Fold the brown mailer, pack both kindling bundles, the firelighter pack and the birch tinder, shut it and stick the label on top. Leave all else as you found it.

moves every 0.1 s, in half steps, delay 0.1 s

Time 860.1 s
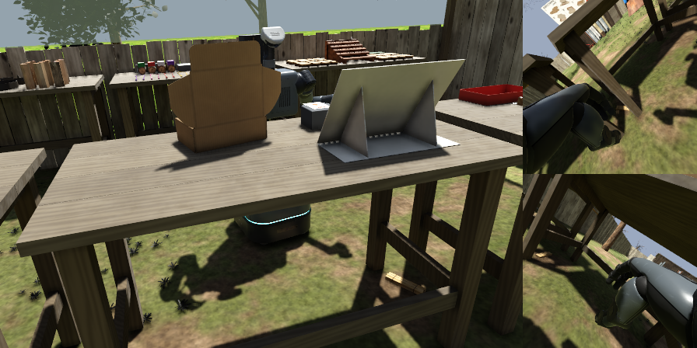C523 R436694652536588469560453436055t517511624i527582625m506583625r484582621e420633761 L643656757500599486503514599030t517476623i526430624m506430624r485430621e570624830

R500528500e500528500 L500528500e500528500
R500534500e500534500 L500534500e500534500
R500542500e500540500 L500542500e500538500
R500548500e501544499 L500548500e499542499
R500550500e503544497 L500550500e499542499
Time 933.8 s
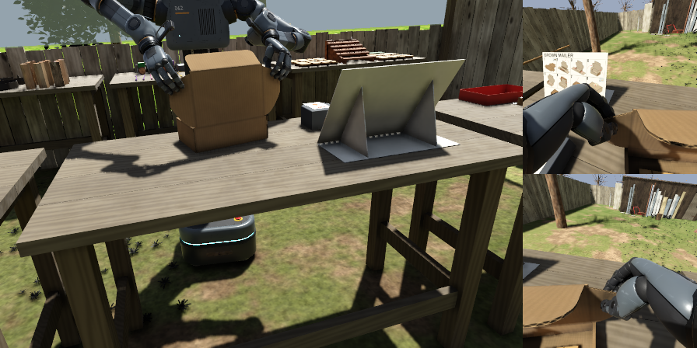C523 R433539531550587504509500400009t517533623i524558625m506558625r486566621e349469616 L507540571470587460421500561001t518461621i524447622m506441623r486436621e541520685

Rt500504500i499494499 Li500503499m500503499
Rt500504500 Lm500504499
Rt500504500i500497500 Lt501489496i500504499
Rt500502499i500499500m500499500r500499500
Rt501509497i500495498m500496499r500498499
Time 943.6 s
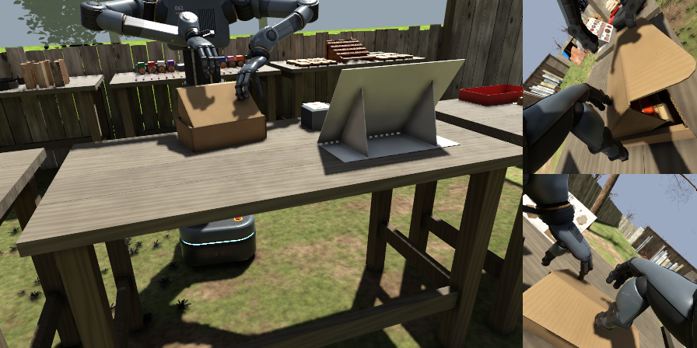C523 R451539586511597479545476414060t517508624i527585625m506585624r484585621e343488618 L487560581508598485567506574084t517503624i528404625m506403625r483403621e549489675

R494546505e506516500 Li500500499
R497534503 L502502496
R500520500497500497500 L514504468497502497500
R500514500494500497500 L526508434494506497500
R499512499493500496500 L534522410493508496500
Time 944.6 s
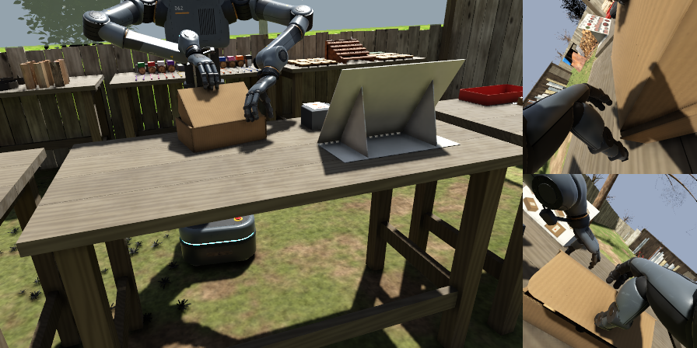C523 R450551586514595472544469416060t517508624i527585625m506585624r484585621e342496620 L496576559513596476571508570084t517503624i528404624m506403625r483403621e542498662

R502512496482500490500 L495528513
R503518492478500488500
R505518487483500491500 Li500500501
R508518485492500494500
R510520482t500501500
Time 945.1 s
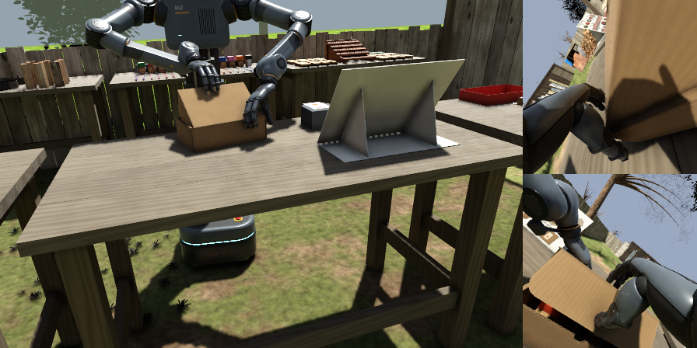C523 R451554584521588459541453422061t517508624i527585625m506585624r484585621e342503622 L495581560513596474571509570085t517503624i528402625m506403625r483403621e541503664

R509524480500500500500
R509522480504500502500t501502500e516500493
R508522482506500503500 Li500502500
R506520486
R504522493t501504500 Li500502500
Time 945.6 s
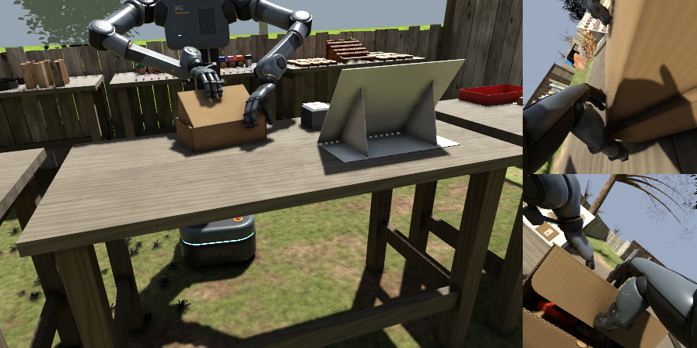C523 R453560580520590461541456421062t517507623i527585625m506585624r484585621e345505621 L495581560513596474571510570084t517503624i528402625m506403625r483403621e541503664

R501520499497500500500
R499516501494500497500 Li500502501
R497516503494502497500t500505500
R496518507497502497500t500502500i500502500m500503500r500502500
R495518515504500502500i500502500
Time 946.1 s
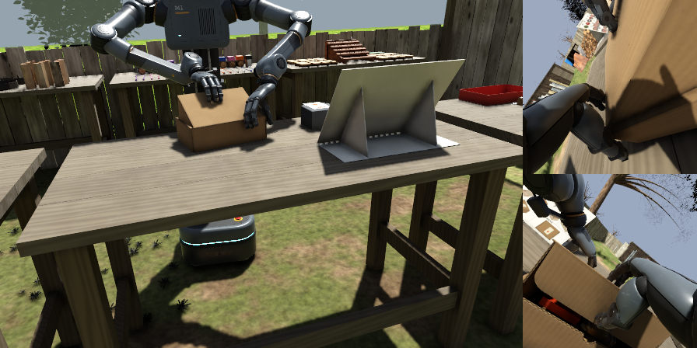C523 R453564580522588458541453422062t517507623i527586625m506586624r484585621e346508623 L495581560513596474571510570084t517503624i528403625m506403625r483403621e541503664

R497516520515500508500t501501500i500502500m500503500r500503500 Li500503500
R498514518526500514500t501500500i500502500m500503500r500503500e509476486
R498510516532500517500t501499501r500503500
R497514514528498515500t500496501i500503501m500503501r500504500
R497518514521498511500i500501500m500500501r500502500 Li500500499
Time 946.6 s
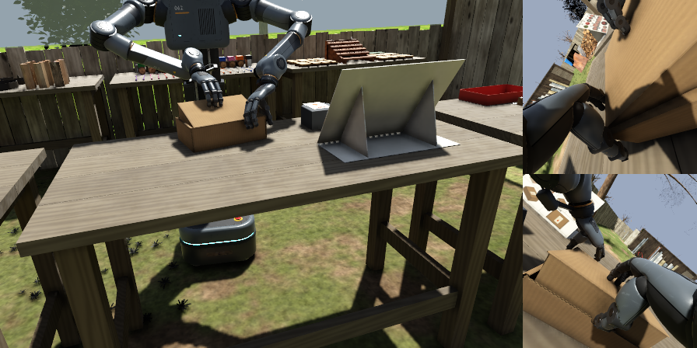C523 R452567584513596475544471415072t517505624i528592624m506594624r484590621e346505621 L495581560513596474571509570083t517503624i528405625m506403625r483403621e541503664

R495522513515500508500t500495499i500503500m500502500r500504500 Li500500499
R497524511511500506500t500494500i500504500m500502500r500505500 Li500499500
R495528510507500504500t500495500i500505500m500502500 L499502501500500500500
R497528508506498503500
R498518504i500499500m500498501
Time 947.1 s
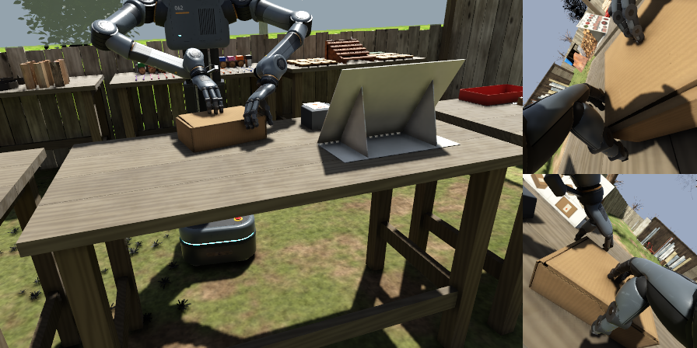C523 R450573587508598484545483412087t517497624i528599625m506601624r483597621e348505620 L495581560513596474571510570084t517503624i528403624m506403625r483403621e541503664

R500508503503500500500m500496501
Rm500495501 Li500501501
Rm500494501
R500500500m500493501 L500496500
R500474500m500492501e497476491 L504470493
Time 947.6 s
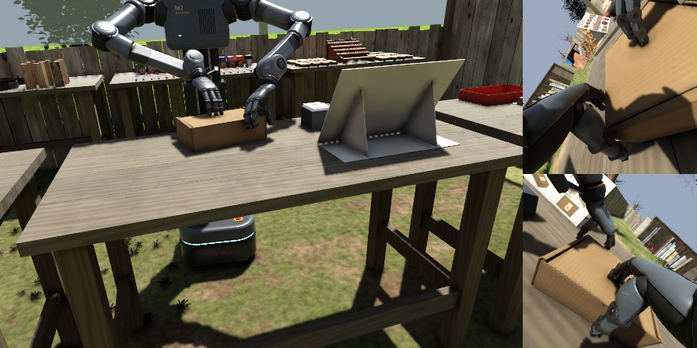C523 R450574588508599485545483412086t517497624i528597625m506602624r483597621e348506621 L495581560513596474571510570084t517503624i528403625m506403625r483403621e541504664

R497446494504498502500t500502500i500497500m500495500r500498500e493456487 L509436486t500499500i500502500m500502500r500502500
R492430471507490504500t500504500i500495500m500496500r500496500 L513402499497500503500t500493500i499506500m500508500r501508500
R487436449513480505500i500495500m500496500 L518400525494500508500t500490500i499510500m500511500r501511500
R482454432515474505500t500503500i500495500m500495500r500496500 L546450555485500519500t500491499i499509499m500511499r501511500
R480472417518470505500t500503500i500495500m500496500r500496500 L575506577476498530500t500491499i499509499m500512499r501511500
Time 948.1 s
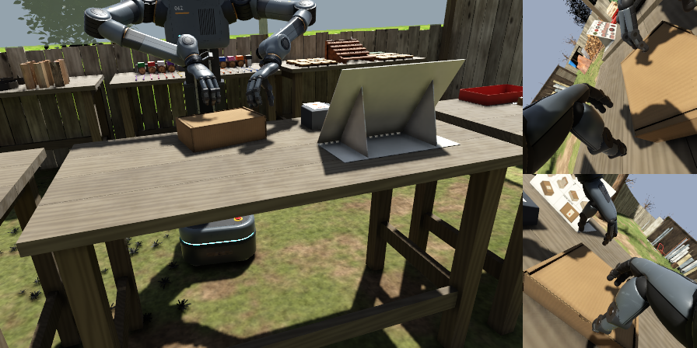C523 R448561580506600493555491417075t517500624i528592625m506592625r483593621e345494618 L498561562509595470570516569067t517495624i527412625m506412625r484412621e546493667

R481482413521468505500t500503500i500495500m500495500r500496500 L588542590471496536500t500490500i499510500m500512500r501512500
R482480410520468506500t500503500i500495500m500495500r500496500 L586552595471492539500t500489500i499512500m500512500r501512500
R481482419515470505500t500503500i500495500m500495500r500496500e534464487 L575552603472486537500t500490500i499512500m500511500r501511500
R482486434514476503500t500503500i500495500m500495500r500496500 L560544611473478539500t500491500i499505500m500505500r501506500
R488494467510486502500t500503500i500495500m500495500r500495500 L542532620475470537500t500492500i500505500m500504500r500504500e502494564
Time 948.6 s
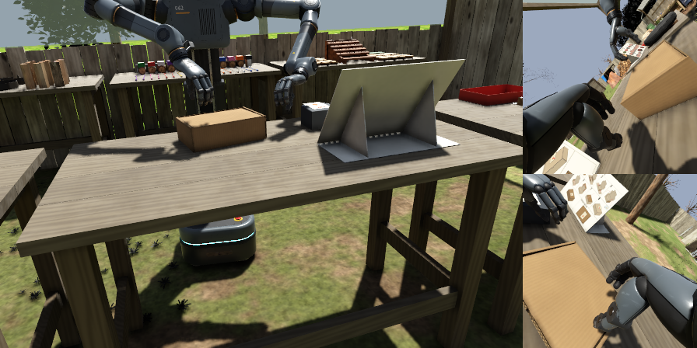C523 R443555558501599511576506435063t517505624i527584625m506585625r484587621e350478615 L519571587483583446553554566035t517481624i526428625m506430624r485429621e553489693

Rt500503500i500495500m500495500r500495500 L532522627476464533500t500498500m500501500e501482557
Rt500503500i500495500m500494500r500495500 L544516626477464528500m500502500
Rt500504500i500495500m500494500r500495500 L560516616477470522500t500498500i500502500
Ri500495500m500494500r500495500 L576514604475476515500t501491498i500504499m500502499
Rt500504500i500495500m500494500r500495500 L582514593476482509500t500498500i500501500m500501500
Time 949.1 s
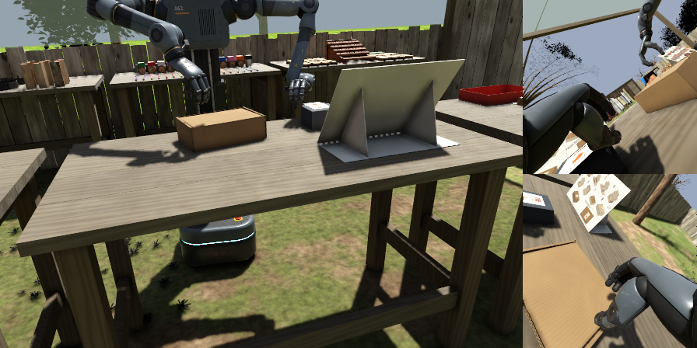C523 R442554556500599513578508439050t517509624i526576625m506576625r485579621e353479614 L532575618482563424517578560027t517476624i525432625m506432624r486432621e553486707

R499502499t500504500i500495500m500494500r500495500 L573514577479486506500i500499500m500499500
Rt500504500i500495500m500494500r500495500 L555510561483490505500m500499501
Rt499505500i500495500m500494500r501494500 L531506536490494504500
Rt499505500i500495500m500494500r500494500
Rt500506500i500495500m500494500r501494500
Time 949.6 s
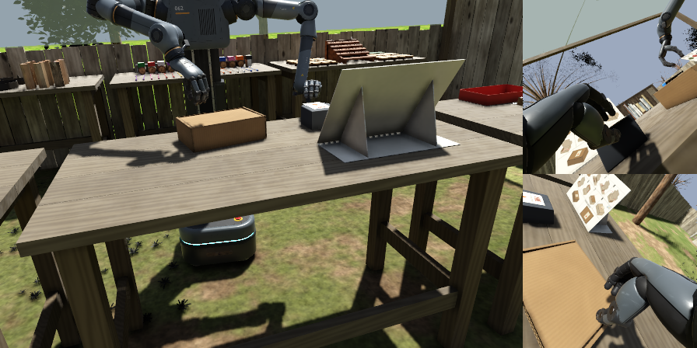C523 R442554556500599513578509439036t517515624i525569625m506567625r485571621e353479614 L547577633486550414508587549026t517474624i525432625m506432625r486432621e552491713

Rt500506500i500495500m500494500r501494500 L500500500
Rt500506500i500495500m500494500r501494500
Rt500507500i500495500m500494500r501494500
Rt500507500i499495500m500494500r501494500
Rt500507500i499495500m500494500r501494500
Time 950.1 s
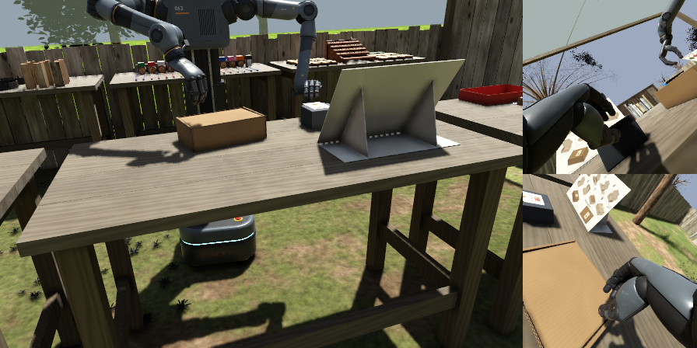C523 R441554555500599513578509439018t517525624i525561625m506557625r486562621e353479614 L547577633486550414507587549026t517474624i525432625m506432625r486432621e552492713

Rt500507500i499494500m500495500r501494500
Rt500507499i499494499m500496499r501494499
Rt500507499i499494499m500498499r500495499
Rt500506500i500496500 L502500493t500497500i500503500m500503500r500503500
Rr500498500 L509502472t500495499i500502499m500502499
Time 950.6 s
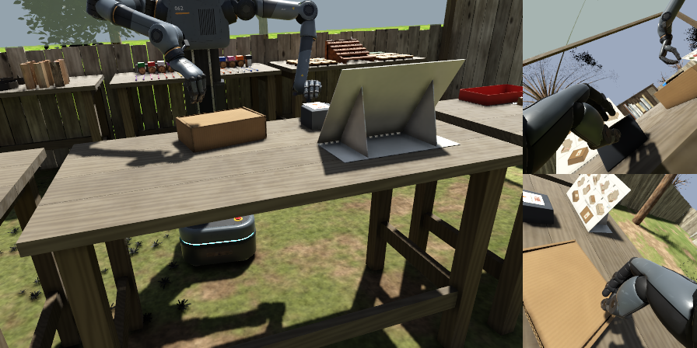C523 R441554555500599513578509439000t517535623i524552624m506551625r487553621e353479614 L547577633486550415507587550026t517474624i525432625m506432625r486432621e552492713

Rt500504500 L514504454t500499500i500501500m500501500r500501500
Rt500506500 L514504451t500498500i500501500m500501500r500501500
Rt500505499i500497499m500499500 L511502462t501493498i500504499m500503499
Rt501510497i499494498m500497499 L506498480t500501500i500499500m500501500
Rt501506497i500496498m500498499 L502498496t500502500i500499500
